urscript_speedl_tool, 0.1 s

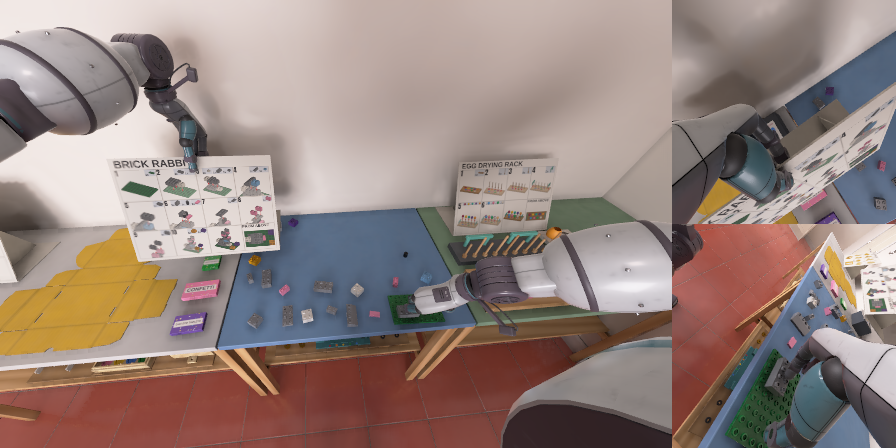R 268 655 333, 13 92 36, -99 15 -1, 48, tips 21 11 153, 21 104 155, 8 54 92. L -397 329 583, 5 80 -59, 7 -60 -80, 0, tips 21 -49 152, 30 -67 153, 5 -65 154. Base. Camera 712, 0 69 73, 100 0 0

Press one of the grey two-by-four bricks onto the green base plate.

speedl(in_tool([0.024, 0.008, 0.057, 0.00, 0.00, 0.00]), a=5) # right
rq_move(152) # right
set_thumb([0.000, 0.000, 0.000]) # right
set_index([0.000, 0.000, 0.000]) # right
set_middle([0.000, 0.000, 0.000]) # right
speedl(in_tool([0.000, 0.000, 0.000, 0.00, 0.00, 0.00]), a=5) # left
rq_move(254) # left
set_thumb([0.000, 0.000, 0.000]) # left
set_index([0.000, 0.000, 0.000]) # left
set_middle([0.000, 0.000, 0.000]) # left
set_base([0.000, 0.000, 0.00])
